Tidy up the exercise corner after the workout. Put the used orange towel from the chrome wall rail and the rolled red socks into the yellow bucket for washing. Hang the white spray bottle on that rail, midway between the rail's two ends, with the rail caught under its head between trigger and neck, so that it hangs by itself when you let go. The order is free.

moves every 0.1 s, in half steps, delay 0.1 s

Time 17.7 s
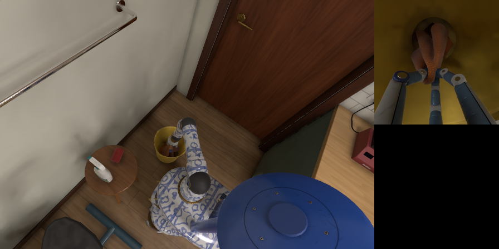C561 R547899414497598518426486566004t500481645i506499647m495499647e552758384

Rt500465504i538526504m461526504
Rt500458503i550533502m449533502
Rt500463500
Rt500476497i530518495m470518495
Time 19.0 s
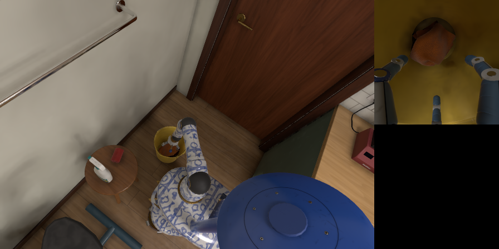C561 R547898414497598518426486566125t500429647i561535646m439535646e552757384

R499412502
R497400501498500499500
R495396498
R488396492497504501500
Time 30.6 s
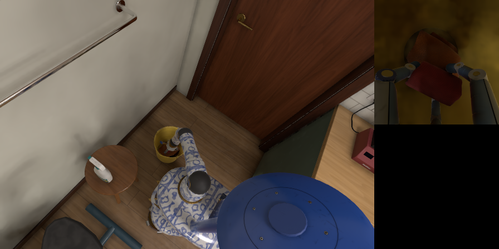C561 R546920411497598517566489574057t500454646i529513645m470514645e552780378

R500500500
Rt500509499i489492496m508497498
Rt500503500i496497499m503499500
Rt500499500i501500500m499500500
Rt500499500i501501500m499501500
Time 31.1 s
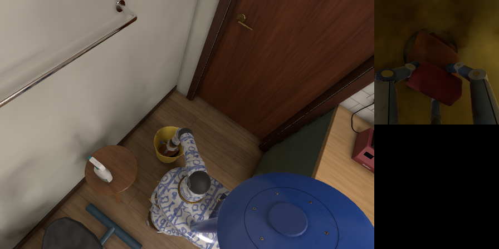C561 R546920411497598518566489574058t500454646i529513645m470515646e553781378

Rt500498500i501501500m499501500
Rt500498500i502501500m498501500
Rt500494500i506504500m494504500
Rt500490500i515510501m485510500
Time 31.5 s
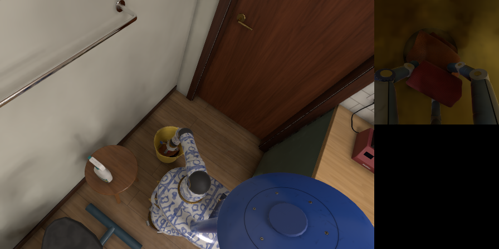C561 R546920411497598518566489574063t500452646i531515646m468516646e553781378

Rt500485500i518513501m483512500
Rt500483500i520514500m482513500
Rt500488500i516511500m485510500
Rt500493500
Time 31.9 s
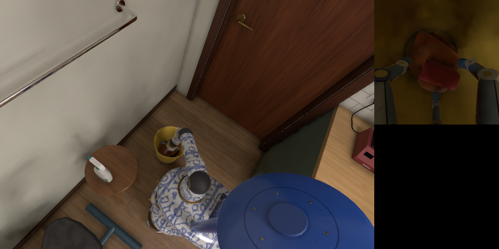C561 R546920411497598518566489574106t500434647i551528647m449529646e553780378

Rt500499500m495503500
Rt500502500
hold
hold
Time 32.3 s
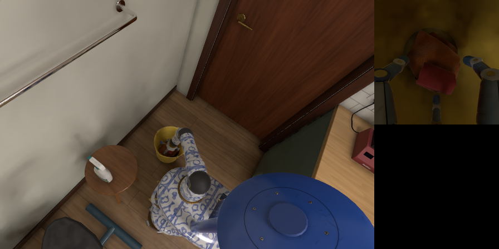C561 R546920411497598518566489574119t500431647i558533647m442533647e553780378

R500494500
R500470500
R499440502
R499416502
R500400500
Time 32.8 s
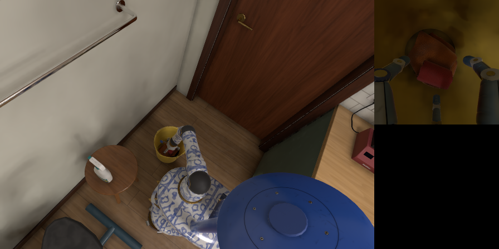C561 R546916411497598518566488574118t500433647i558533647m442533647e556773381

R500394500
R501394498
R498396495
R495392491498500499500
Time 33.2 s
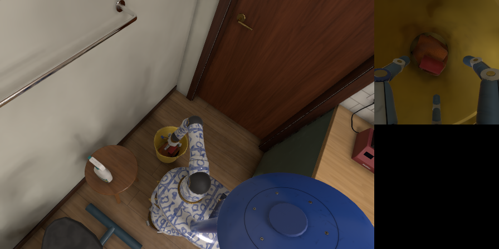C561 R546894411497598518566488574118t500433647i558533647m442533647e561751385

R489396484
R484400477499500497500
R476406465e482406477
R470410454501502498500e488412473
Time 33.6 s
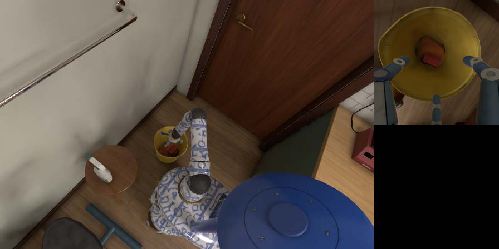C561 R544868408498598519566487574118t500433647i558533647m442533647e559728383

R463418444503502497500e481422470
R455426434503502497500e473430468
R451440428502502496500e467444470
R448446424502502495500e462454472
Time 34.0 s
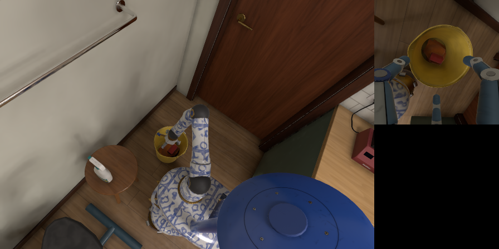C561 R537852399499598521567485573118t500433647i558533647m442533647e557711377

R445452421504502495500e456462472
R444456418504502495500e449466471
R444460418503502497500e445470467
R445460421503502497500e442470463
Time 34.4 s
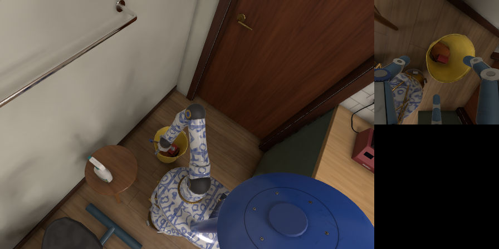C561 R524839380503597525568480571118t500433647i558533647m442533647e548702371

R445458421504502495500e440472458
R445458421504502495500e442472454
R445460421504502495500e443474451
R445460421505502498500e446476450
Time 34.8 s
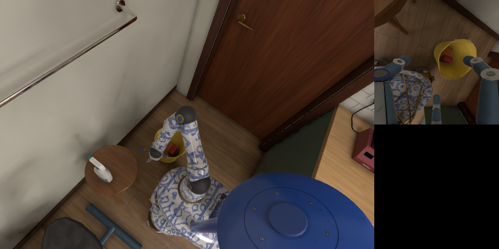C561 R511830362505596529569475569118t500433647i558533647m442533647e535695362

R445460421505502498500e451480452
R441458421506500501500e455482449
R440460423507500503500e459484449
R439460425508498506500e461488450
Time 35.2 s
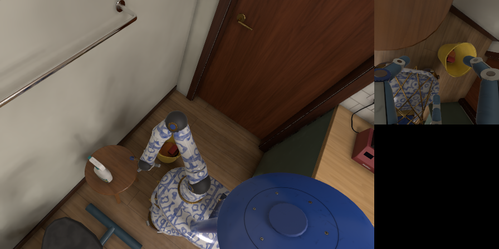C561 R499821345506594533569472566118t500433647i558533647m442533647e524691350

R436464428510496511500
R435466430512496518500
R434468438515494524500
R439474449517492530500
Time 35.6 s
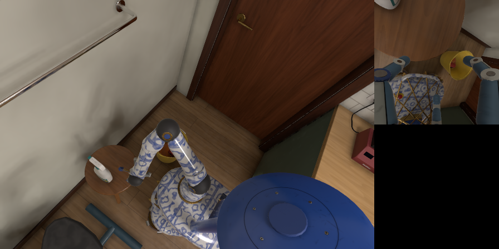C561 R484812329497591541570473566118t500433647i558533647m442533647e515688338

R449484462517490531500e470506460
R457490474515488531500e469512471
R462494483514488532500e468516473
R465498489516490533500
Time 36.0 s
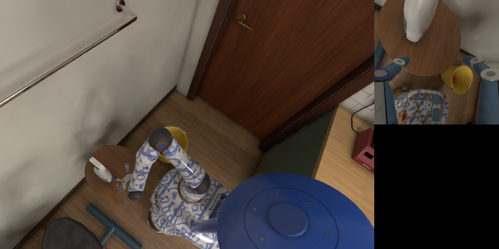C561 R472808320475582551571480568118t500433647i558533647m442533647e508689329

R468500492516490533500
R469500495514488532500
R471502496515488531500
R471502496517490531500
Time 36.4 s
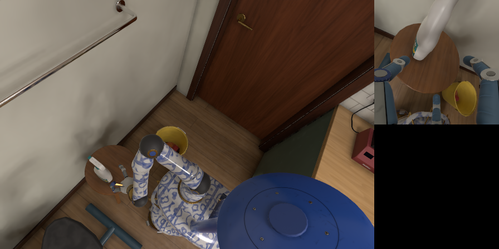C561 R463807318452567556569490572118t500433647i558533647m442533647e500694323

R471502496516490533500
R471502496514488532500
R475502498514490528500
R479502497512492523500
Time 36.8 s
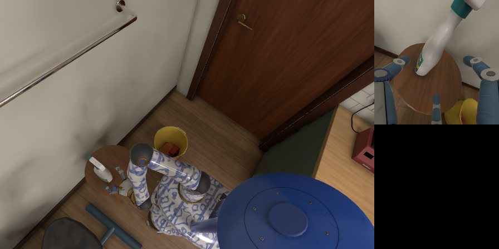C561 R456807317434547558565498576118t500433647i558533647m442533647e491705318

R490502498507496514500
R498500499
R500500500502500501500
hold
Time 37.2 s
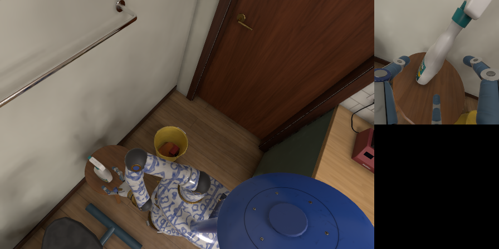C561 R453807317427536558562500578118t500433647i558533647m442533647e487711314

hold
R487512520505492504500t500506500i496498500m505498500
R471526540507486510500e489536524
R458540545510490513500i496498500m505497500
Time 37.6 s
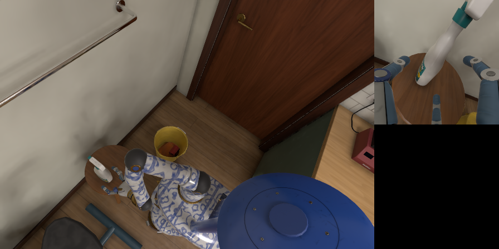C561 R452808318425534557560500580116t500434647i558533647m443533647e487713315

R451548542510494513500i496498500m505497500
R451550535510498513500i496498500m504497500
R460542530508500512500t500501500i496498500m505497500
R477526516t500503500i496497500m505497500
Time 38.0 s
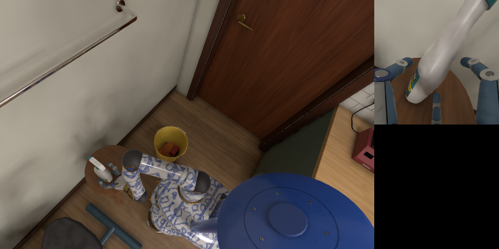C561 R442817327420523555556499583105t500439647i552530647m449530646e482726318

R493508506501498503500t500504500i496497500m505497500
Rt500504500i496497500m505497500
Rt500504500i495498500m505497500
Rt500503500i495498500m505497500
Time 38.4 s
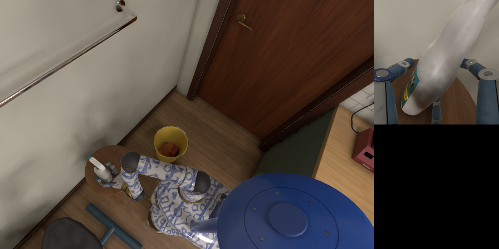C561 R439820330419518555556499583094t500442647i548527647m454526646e481731318

Rt500503500i495498500m504497500
Rt500503500i496497500m504497500
Rt500504500i496497500m504498500
Rt500504500i496497500m504498500
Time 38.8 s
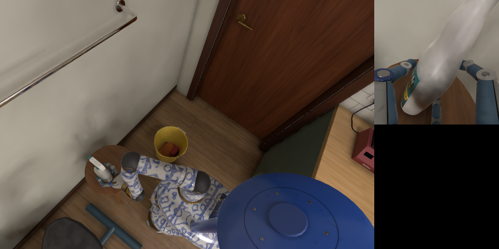C561 R439820330419519555556499583084t500446647i543525647m459523646e481731318

Rt500505500i496498500m504498500
Rt500505500i496498500m504498500
Rt500499500i496498500m504498500
Rt500499500i496498500m504498500
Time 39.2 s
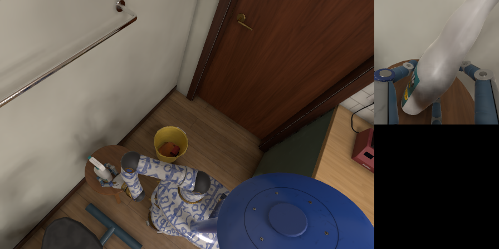C561 R439820330419519555556499583075t500450647i539522647m463521646e481731318

Ri496498500m504497500
Ri496498500m504497500
Ri496497500m504497500
Ri496497500m504497500
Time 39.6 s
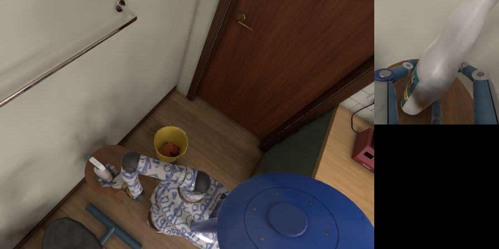C561 R439820330419519555556499583070t500449647i534520647m467520647e481731318

Ri496497500m505497500
Ri500500499
Ri501500500m505496500
Rm505496500
Rm505495499
Rm506495499
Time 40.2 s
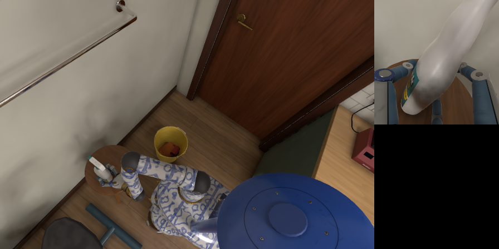C561 R439820330419519555556499583067t500448647i533519647m470519648e481731318

Rm506495499
hold
Rm506495499
Rm506494499
Rm506494499
Rm506494499
Rm507494499
Rt500501500
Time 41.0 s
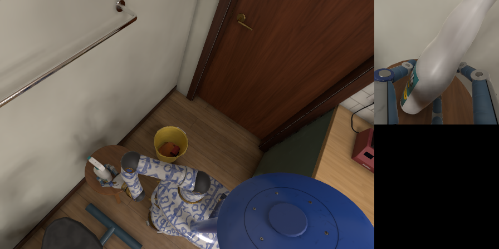C561 R439820330419519555556499583065t500447647i533519647m475517648e481731318

Rm508493498
Rt500501500m508493498
Rm508493498
Rt500501500m507493498
Rt500501500m507493498
Rm507493498
Rt500501500m507493498
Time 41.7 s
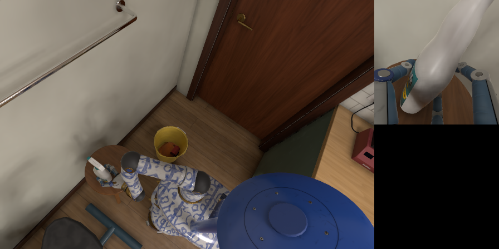C561 R439820330419519555556499583063t500446647i533519647m479515649e481731318

Rt500501500m508492498
hold
Rt500501500m508492498
Rm508492498
Rm509492498
Rt500501500m509492497
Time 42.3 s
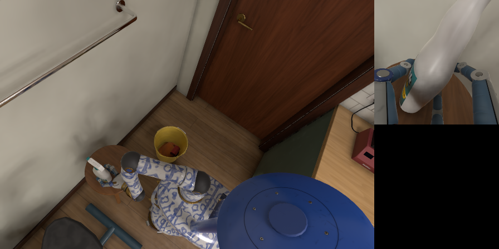C561 R439820330419519555556499583061t500444647i533519647m483513649e481731318

Rm510491497
Rm510491497
Rt500502500m509491497
Rm510491497
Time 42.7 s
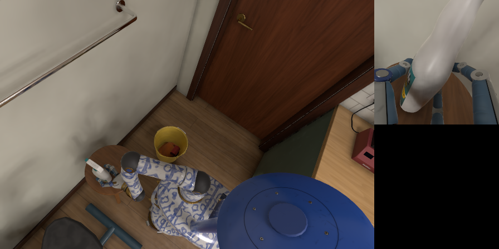C561 R439820330419519555556499583060t500442646i533519647m487511650e481731318

Rt500512500i489494497m515487490
R500490500t500523498i477487491m525482481
R500478500t500531496i470483486m531478472
R500466500i478488489m526478475
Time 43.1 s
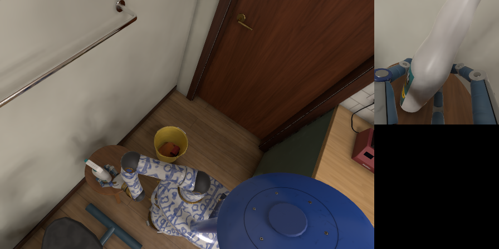C561 R439820330419519555556499583048t500443646i524514644m494510647e481730318

R500456500t500532494i487490493m522476479
R500452500t500531495i488491494m516477483
R500458500
R500474500
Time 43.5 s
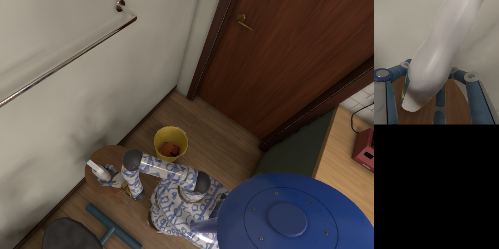C561 R439813330419519555556499583039t500445646i514510640m503510643e484722318

Ri488490493m516475482
hold
hold
R505468504498502499500i488490492m515474482
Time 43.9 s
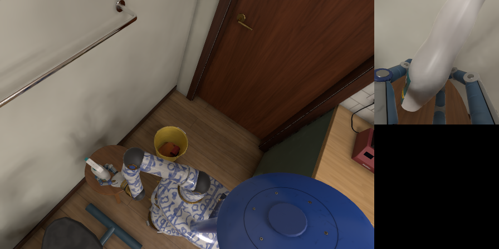C561 R439809330419519555556499583039t500444646i513510641m502510644e485719319

R509440510499504497500
R511420516500504496500
R510410517499504493500
R512402518498506495500i489489492m514473482
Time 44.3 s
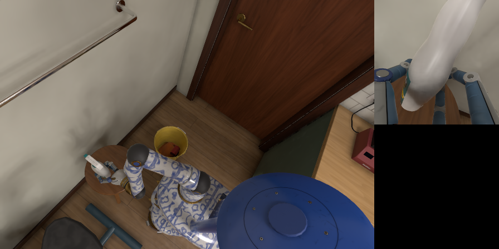C561 R440799332420521557558497582039t500444646i513510641m502510645e490707320

R512396518498506495500
R511394520499506493500
R511396520501506494500m513473483
R512396518500506496500
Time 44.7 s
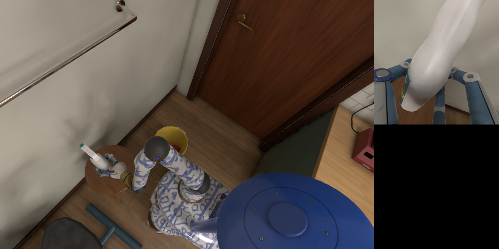C561 R443777336424527560561494579039t500444646i513510641m502510645e509684318

R513396519498506495500
R513394519499508493500
R511394520501508494500i489489492m512472484
R511396520500506496500
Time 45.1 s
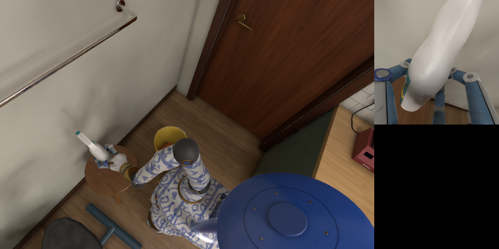C561 R446755340429531563564491576038t500444646i513510641m501510645e534668310

R511394520498506495500
R512392518
R510394517498504499500
R511394520498502504500i490489492m511472484
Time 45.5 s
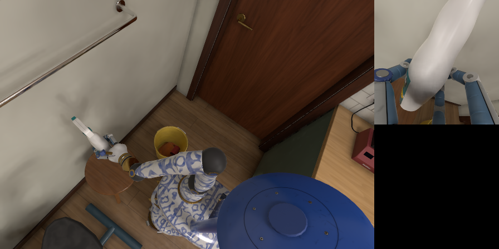C561 R448733345433535566566488574038t500444646i512509641m501509645e555663300

R508396521499498508500
R506396520499494513500
R504396519497492516500
R506396520497490521500i491489492m510472485
